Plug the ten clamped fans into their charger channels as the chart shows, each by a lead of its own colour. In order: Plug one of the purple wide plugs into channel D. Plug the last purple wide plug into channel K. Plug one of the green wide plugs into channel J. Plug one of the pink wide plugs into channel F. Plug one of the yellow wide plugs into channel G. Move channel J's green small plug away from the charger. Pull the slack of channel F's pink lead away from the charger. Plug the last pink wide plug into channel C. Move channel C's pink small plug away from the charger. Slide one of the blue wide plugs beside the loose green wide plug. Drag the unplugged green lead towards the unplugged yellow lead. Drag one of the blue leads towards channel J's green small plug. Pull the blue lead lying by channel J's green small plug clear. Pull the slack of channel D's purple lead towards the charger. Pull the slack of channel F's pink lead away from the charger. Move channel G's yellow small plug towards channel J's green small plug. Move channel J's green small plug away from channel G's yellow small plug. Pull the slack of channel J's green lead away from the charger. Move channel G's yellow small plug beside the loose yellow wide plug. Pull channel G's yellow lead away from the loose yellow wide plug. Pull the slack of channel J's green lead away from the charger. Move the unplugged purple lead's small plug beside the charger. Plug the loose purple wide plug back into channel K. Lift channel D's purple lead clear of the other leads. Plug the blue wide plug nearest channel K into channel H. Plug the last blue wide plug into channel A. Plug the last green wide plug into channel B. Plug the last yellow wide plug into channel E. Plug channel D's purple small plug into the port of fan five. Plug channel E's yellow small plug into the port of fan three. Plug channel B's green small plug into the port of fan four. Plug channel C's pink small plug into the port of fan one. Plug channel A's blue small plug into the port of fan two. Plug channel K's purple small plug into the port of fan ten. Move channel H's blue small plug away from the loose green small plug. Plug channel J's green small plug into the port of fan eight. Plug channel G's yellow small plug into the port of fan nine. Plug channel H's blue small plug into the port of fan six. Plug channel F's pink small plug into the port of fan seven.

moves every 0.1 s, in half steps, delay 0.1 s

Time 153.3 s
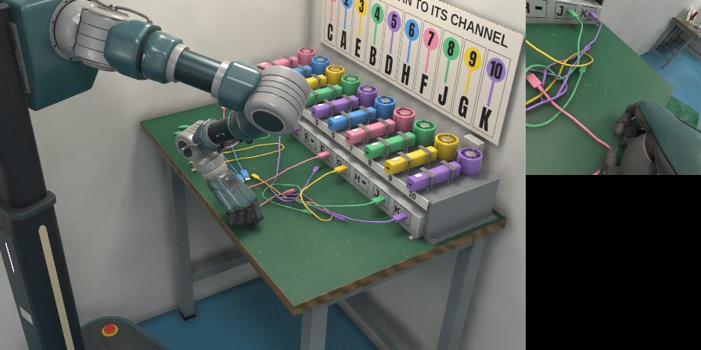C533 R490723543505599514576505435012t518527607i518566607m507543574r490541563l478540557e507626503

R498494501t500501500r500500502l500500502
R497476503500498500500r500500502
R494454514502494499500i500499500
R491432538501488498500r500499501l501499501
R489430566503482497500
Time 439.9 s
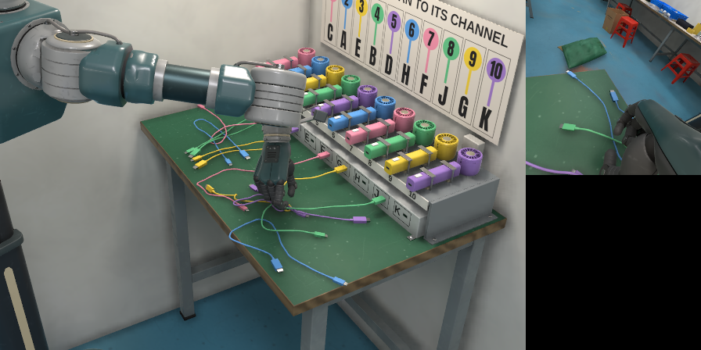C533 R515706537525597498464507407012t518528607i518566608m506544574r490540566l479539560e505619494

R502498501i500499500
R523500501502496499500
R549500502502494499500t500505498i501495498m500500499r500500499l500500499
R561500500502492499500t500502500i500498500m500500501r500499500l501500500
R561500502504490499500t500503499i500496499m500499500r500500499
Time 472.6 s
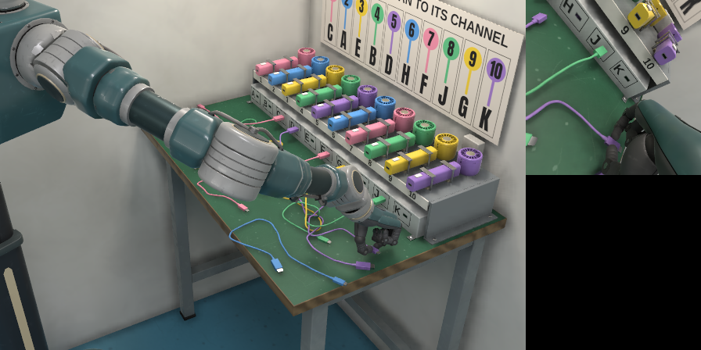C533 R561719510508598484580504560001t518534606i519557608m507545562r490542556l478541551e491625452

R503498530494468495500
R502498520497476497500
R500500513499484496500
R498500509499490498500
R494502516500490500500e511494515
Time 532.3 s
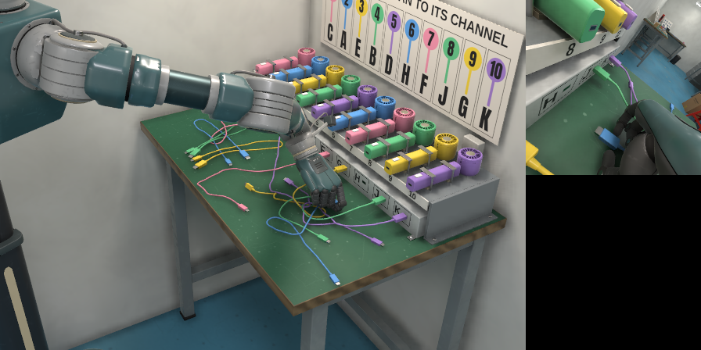C533 R540723555510600500557495418015t520526606i518565608m506546562r489543555l478542551e501631509

R498496499524512482500t499502501m500498507r500498504l500499504
R498496499519510486500t498502501m500499508r500498507l500499503
R496498499510506493500m500499507r500500505l501499505
Rm500500506r500500503
Rr500500502l500500503
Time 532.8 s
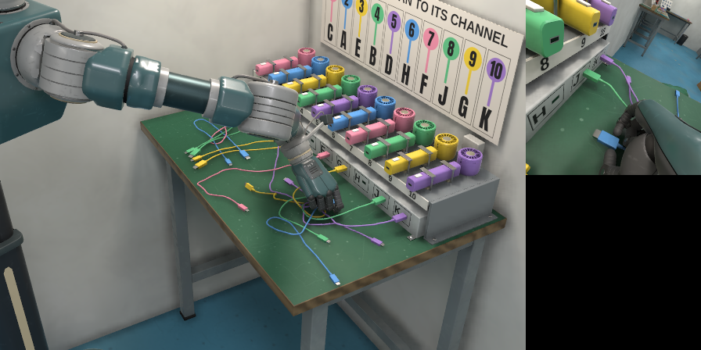C533 R540723556521597514550502413011t518528607i518565608m506544570r490541562l478540555e502631504

R498498501r500500502l500500502
Rm500500501r500500502
R499500502498504499500l501500501
R501504502r500499501l501500501
R498506501
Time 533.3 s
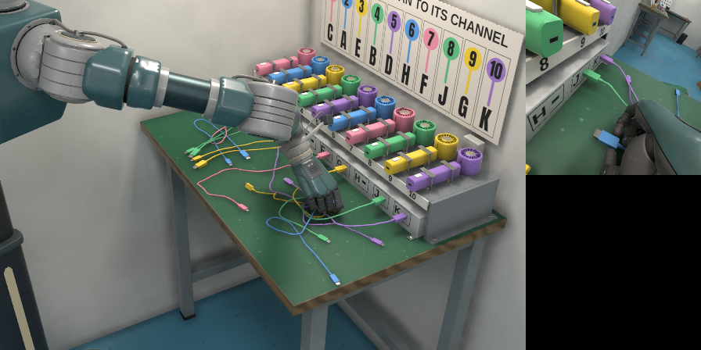C533 R540723556521597514550502413011t518529607i518565608m506544574r490541565l478540558e502632504

R498506499r500499501l500499501
Rt500499500i499501500
hold
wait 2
Rt500504501i500496501
hold
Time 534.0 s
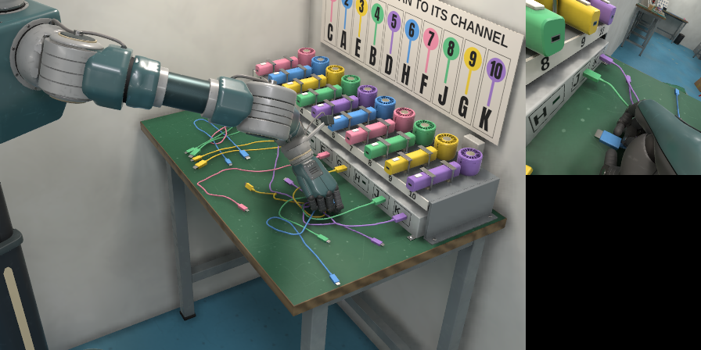C533 R541724556522597513548501412011t517529606i518565607m506543574r490540566l478539560e502632505

Ri500496500
Rt500503500i501495500
Ri501495500
Rt500501500i500500501
Rt501506497i501494497m500500499r500500499l501500499
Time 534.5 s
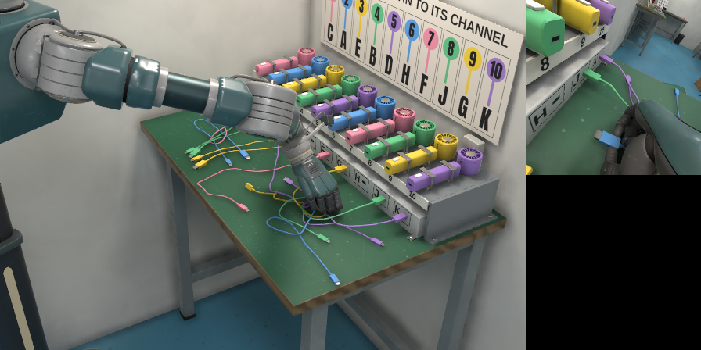C533 R541724556522597513548501412005t518532606i518560608m506543574r490540566l478539560e502632505

Rt501513493i502488493m500500497r500500497l501500497
Rt502519490i503483489
Rt502519490i504482489m500500497r500500497l501500497
R494498502m500500497r500500497l501501497
R496492499i503482490m500500497
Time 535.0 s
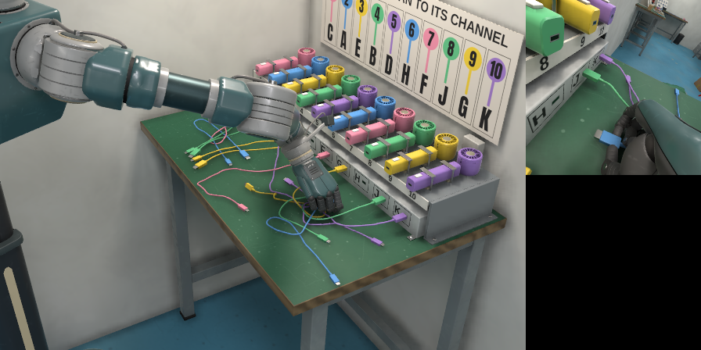C533 R541724556522597513548501412002t518534605i519559606m506544571r490540563l479539557e502632505

R496484499m500500497r500500497l500500498
R498476499t502515492i503486493m500500497r500501497l500500498e505482496
R508468506499500498500t501510495i502490495m500500497l500500498
R529460514496500495500t501508496i502492496m500500497r500501497l500501498
R534466515494498495500m500500497r500501498
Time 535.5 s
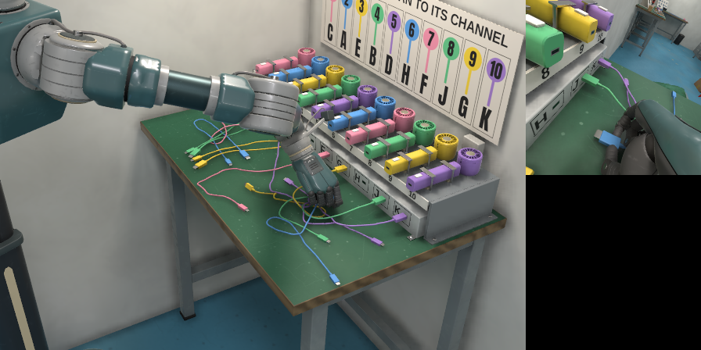C533 R541720556522597513548501412002t518534606i518559607m506544566r490540558l479540553e503629505

R519480509m500501498l500501499
hold
Rm500501499r500502499l500501499
hold
R504500505500502500500
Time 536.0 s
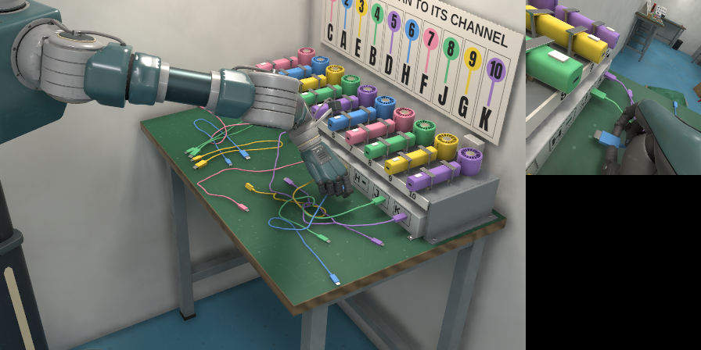C533 R546715558524596511549498413003t518533606i519559607m506544563r490541557l478541551e503628507

R518500511502504501500
R529500519503506503500
R531500520504508505500
R526500517503506503500
R521498513
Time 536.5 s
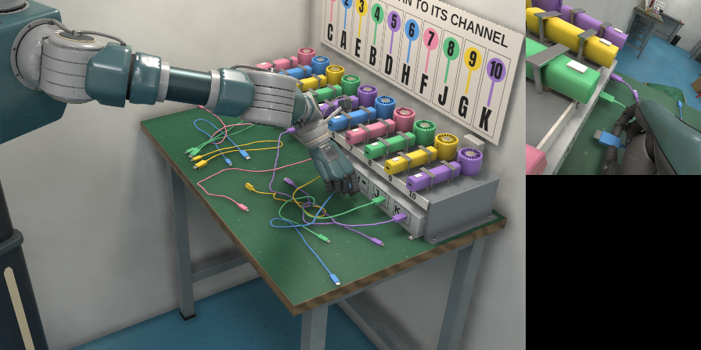C533 R550716561523597512546500411004t518533606i519559607m506545562r490543556l478542551e502629512

R512498507
R506498505
R503498503
R501498504
R502498501
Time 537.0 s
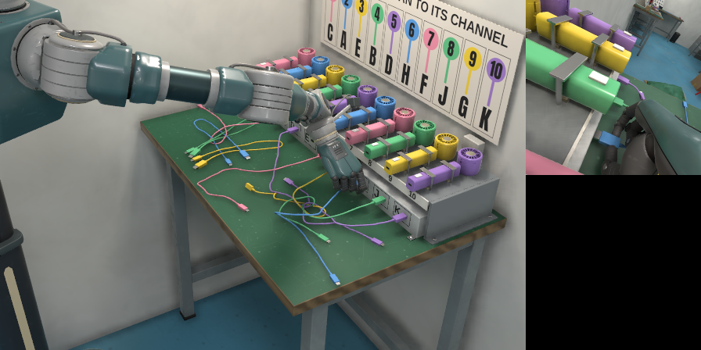C533 R555716564522597512545501410004t518533606i519559607m506545562r490543556l478542551e501630515

R502498501
R502498501
R503498503t501510495i501489494
Rt502512494i502487493
Rt503514493i503486492
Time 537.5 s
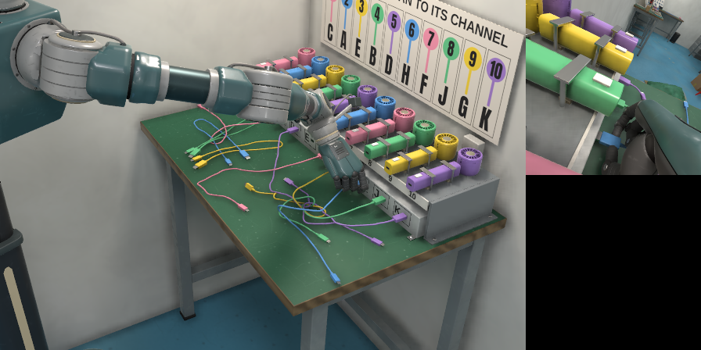C533 R556716564522597512545501410003t517534606i519559607m506545562r490543556l478542551e500630516

Rt503516492i502484490
Rt503518490i501482488
Rt504519489
hold
hold
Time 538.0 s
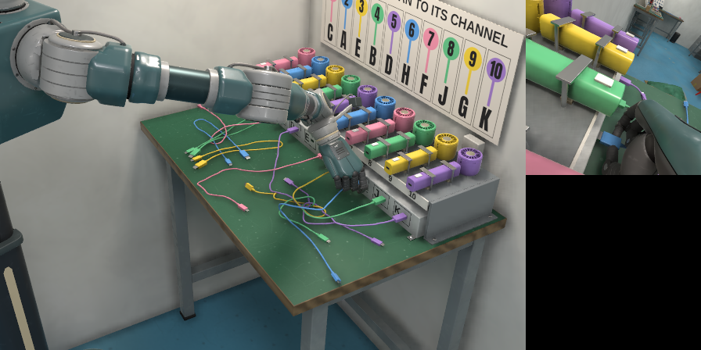C533 R556716564522597512544501410003t517534606i518558607m506545562r490543556l478542551e500630516

hold
hold
hold
R502498499
R502498499502500501500
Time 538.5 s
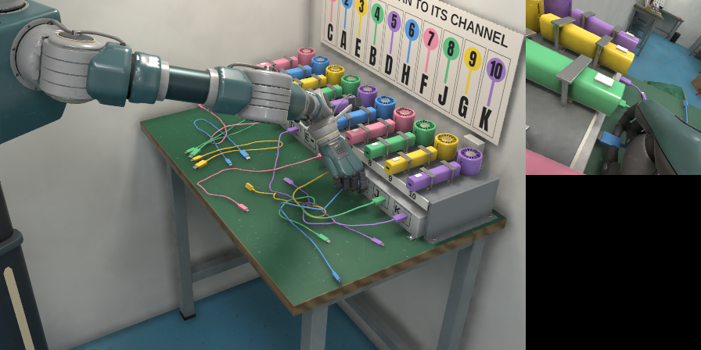C533 R556716564522597512545501410003t517534606i518558607m506545562r490543556l478542551e500630516

R501498504505500503500
R502498506507500504500
R506498505502500501500
R507496502495500497500
R506498506490500495500
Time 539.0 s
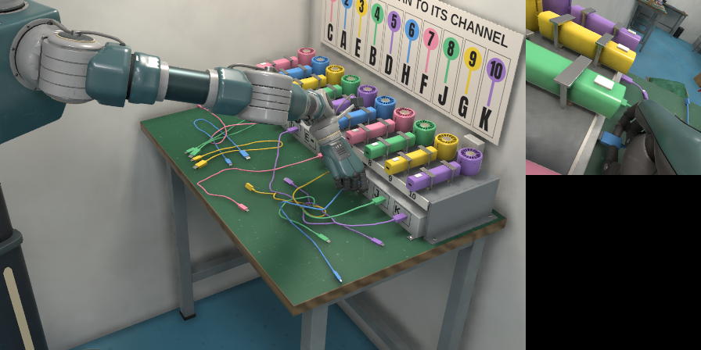C533 R556716564520597515544505411003t517534606i518558607m506545562r490543556l478542551e501630515

R505498509490500495500
R508498506497500497500
R509496503507500502500
R510496505512500505500
R509496510510500505500
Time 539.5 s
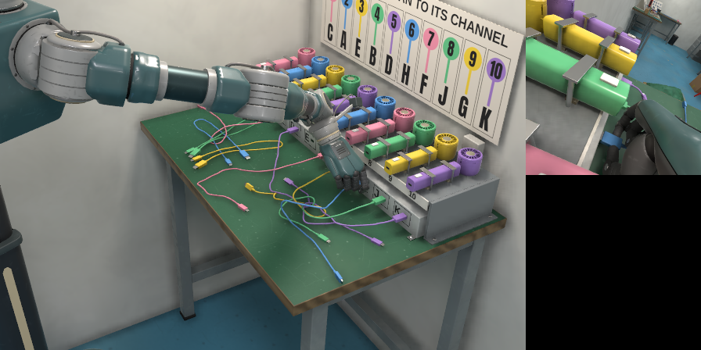C533 R557716565522597512544501410003t516534606i518559607m506545562r490543556l478542551e500631518

R509496510502500501500
R506496506495498497500
R504494505
R501496504498500499500
hold
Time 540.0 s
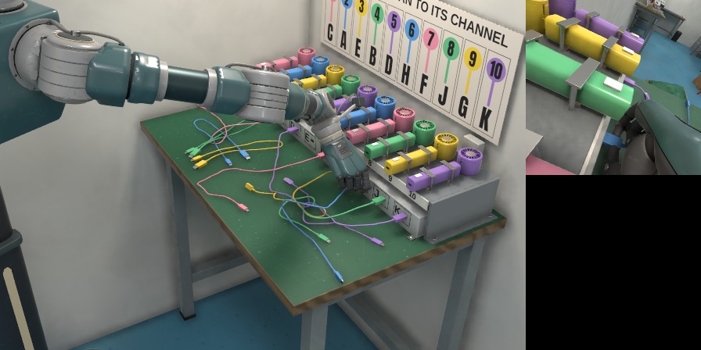C533 R558716565521597513545502411003t516534606i518559607m506545562r490543556l478542551e500631518

hold
Rt504514493i503486492
Rt501505498i501495498
Rt500499500i500500501
Rt500498500i500501500
Rt501497500i500501499
Rt501497501i500501499
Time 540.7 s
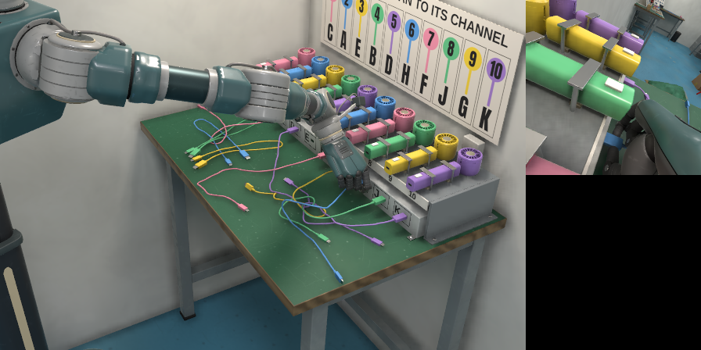C533 R558716565522597513544502410005t516533606i518561608m506545562r490543556l478542551e500631518

R496496499t500496500i500503499
Rt500498500
hold
Rm500499504r500499502l500499501
R495496497i500501501m500498507r500498506l501498505
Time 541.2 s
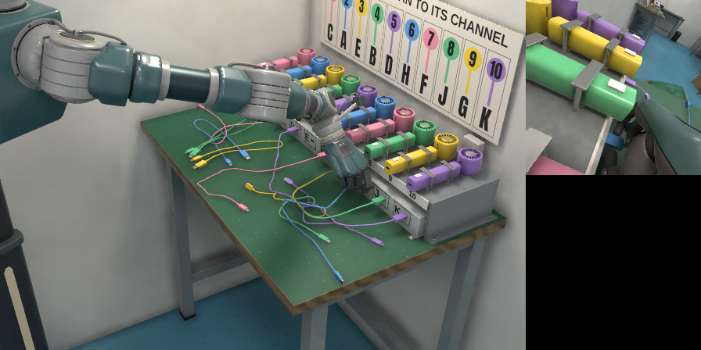C533 R558716566521597513545502411011t516529606i518564607m506545562r490543556l478541551e500631518

R485478492t501500500m500498508r500499505l500499504
R469458486m500500506r500499503l501498504
R441448491500498500500m500501505r500500502l500499504
R415450503500496500500l501500504
R400456514498494501500r500500502
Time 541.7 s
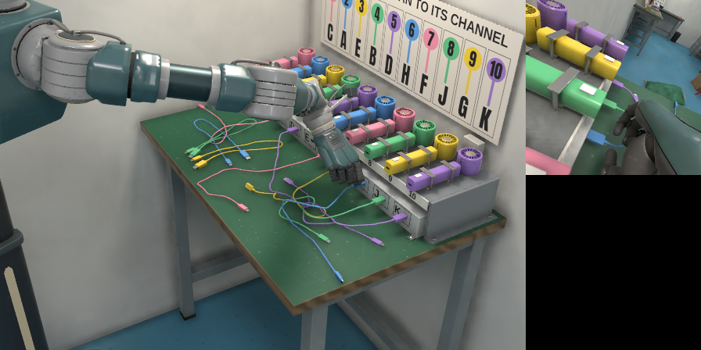C533 R550708564521597513545502411011t517529606i518565608m506543573r490541562l478539557e502626512

R395460519498494501500r500500502
R396468529498494501500l500500501
R400476541498492501500r500500502
R402486555498490501500
R405492564500490500500r500499501
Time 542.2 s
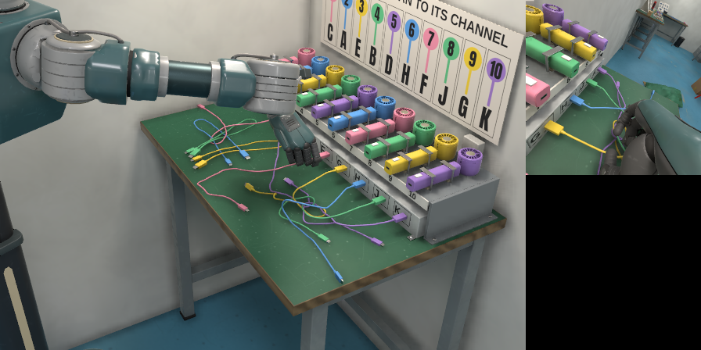C533 R527700570521597514550501413011t517529606i518565608m506544574r490541564l479539560e503622510

R407496566500492500500r500499501
R407496566500492500500
R407496566500490500500e474506573
R407496566500490500500e470490580
R409496565500490500500e465476586
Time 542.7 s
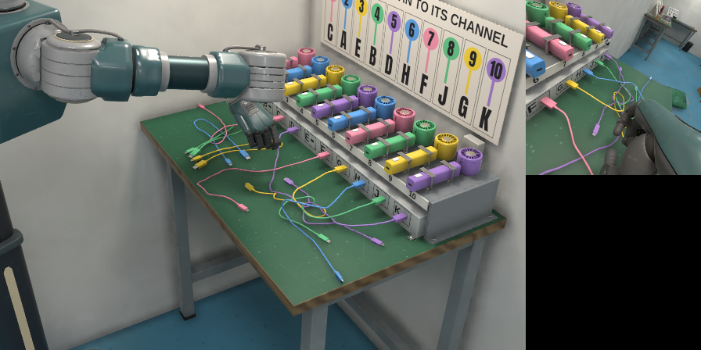C533 R501699588520597515558501418011t517529606i518565608m506544574r490540566l479539560e498625527

R409496565500490500500e459478586
R409496565500490500500e452480583
R409496565501490502500e447480581
R409494565501490502500
R409494565500490500500
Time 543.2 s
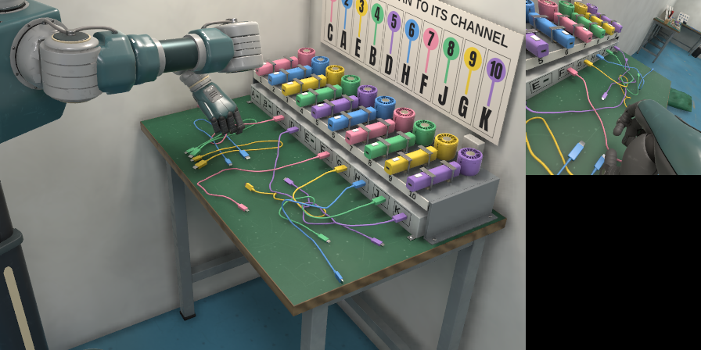C533 R481698604518597517564501423011t517529606i518565608m506544574r490540566l479539560e487619549

R407496566500490500500
R414498562500492500500
R443498538500494500500
hold
hold
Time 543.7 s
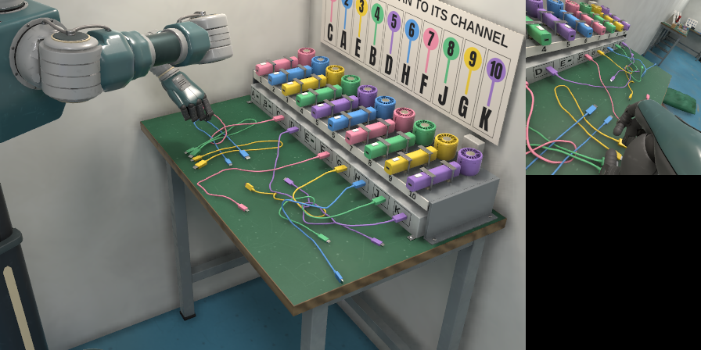C533 R460698619517597518570501428011t517529606i518565608m506544574r490540566l479539560e471621564

R501498498
hold
hold
R498500499
R497500497 B501500500
R496500493 B503501500
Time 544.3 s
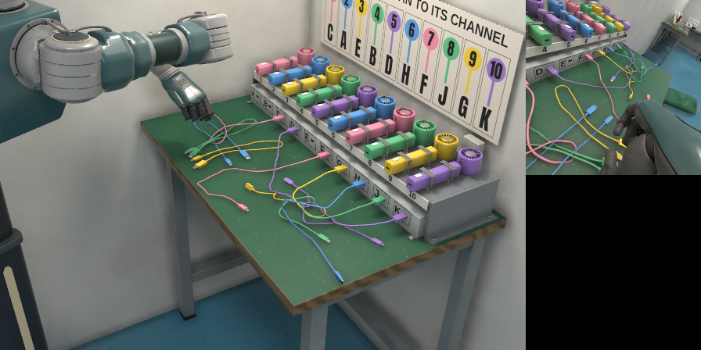C533 R460698619517597518570501429011t517529606i518565608m506544574r490540566l479539560e471621564

R495500489 B505502500
R494500487 B506502500
R492500486 B508503500
R490498480 B509503500
R489498478 B510504500
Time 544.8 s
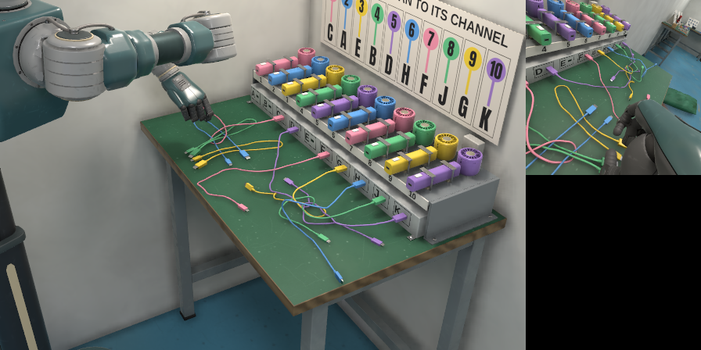C533 R460698619517597518570501429011t517529606i518565608m506544574r490540566l479539560e474621565

R489500476 B511504500
R488500474 B513504500
R487500472 B514504500
R487500472 B515505500
R486498469 B515505500
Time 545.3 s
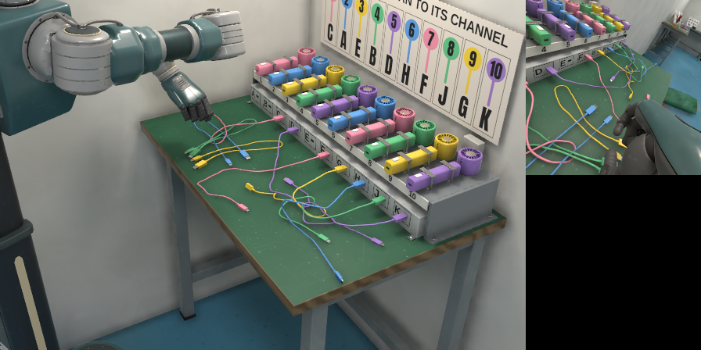C533 R460698618517597518570501429011t517529606i518565608m506544574r490540566l479539560e479621569

R484498467 B516506500
R484500467 B516506500
R484500467 B516506500
R484500467 B516505500
R485498465 B517505500
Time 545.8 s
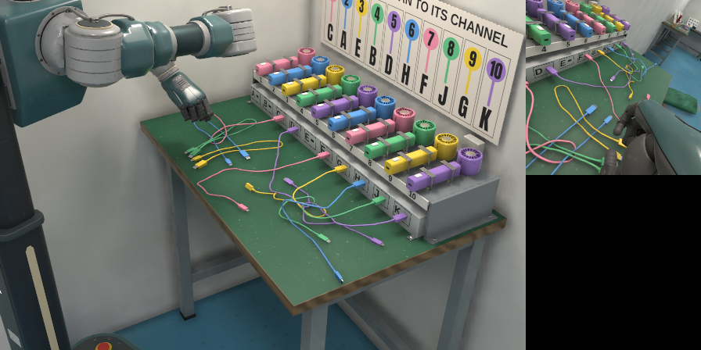C533 R460698618517597518570501429011t517529606i518565608m506544574r490540566l479539560e484622574

R486500467 B517506500
R484500469 B516506500
R484500469 B516505500
R484500469 B515505500
R487500471 B514505499
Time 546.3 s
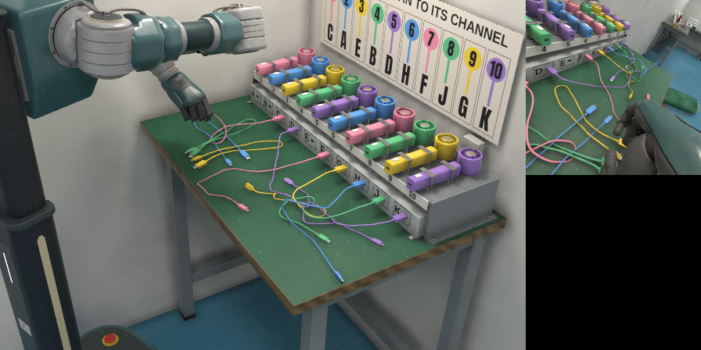C533 R459698618517597518570501429011t517529606i518565608m506544574r490540566l479539560e490623580

R487500472 B513505499
R486498475 B513504500
R489500476 B512504501
R490500480 B510503500
R491500484 B508503500
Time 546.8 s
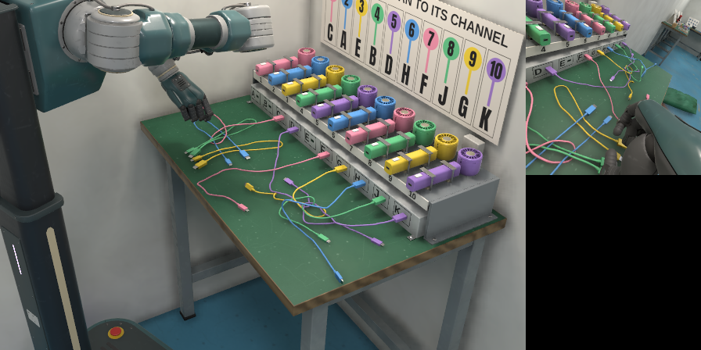C533 R460698618517597518570501428011t517529606i518565608m506544574r490540566l479539560e494624585

R492498486 B507503500
R492498488 B506502500
R493500492 B505501500
R496500495 B503501500
hold
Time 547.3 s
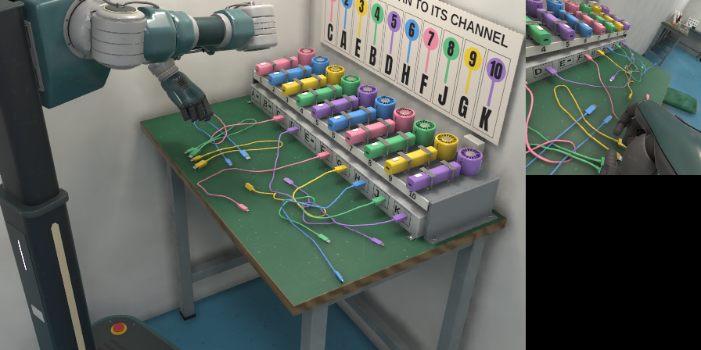C533 R459698618517597518570501428011t517529606i518565608m506544574r490540566l479539560e496624588

hold
hold
hold
R498498501e502502499
Re504506499
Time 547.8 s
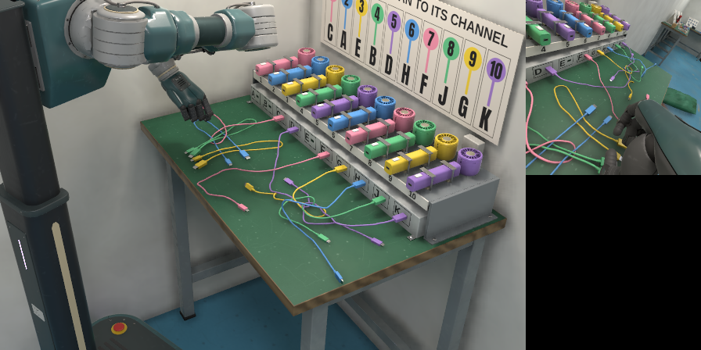C533 R460698618517597518570501428011t517529606i518565608m506544574r490540566l479539560e496624588

Re506512498
Re506514498
Re506516498
Re506516498
Re506518498
